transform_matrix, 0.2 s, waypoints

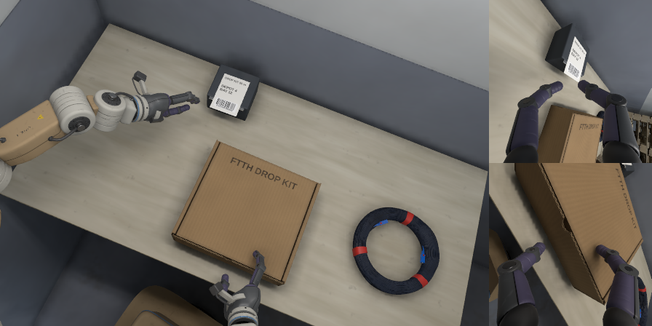R 380 -25 879, 62 36 -69, 78 -33 53, 82, tips 0 -49 146, 0 50 147. L 645 298 939, 72 -37 -59, 39 -48 78, 24, tips 0 20 146, 0 -20 146. Base. Camera 253 -13 1864, 34 11 -93, 53 -85 9
right matrix: 0.039 0.780 0.624 0.380 0.871 -0.332 0.361 -0.025 0.489 0.530 -0.693 0.879; gripper: 0.082; thumb: 0.000 -0.049 0.146; index: 0.000 0.050 0.147
left matrix: 0.573 0.392 0.720 0.645 0.795 -0.481 -0.370 0.298 0.201 0.784 -0.587 0.939; gripper: 0.024; thumb: 0.000 0.020 0.146; index: 0.000 -0.020 0.146
base: 0.000 0.000 0.000

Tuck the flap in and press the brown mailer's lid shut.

right matrix: 0.042 0.782 0.622 0.380 0.871 -0.333 0.360 -0.026 0.489 0.527 -0.695 0.873; gripper: 0.084; thumb: 0.000 -0.050 0.146; index: 0.000 0.051 0.146
left matrix: 0.529 0.461 0.712 0.675 0.845 -0.360 -0.395 0.307 0.075 0.811 -0.580 0.932
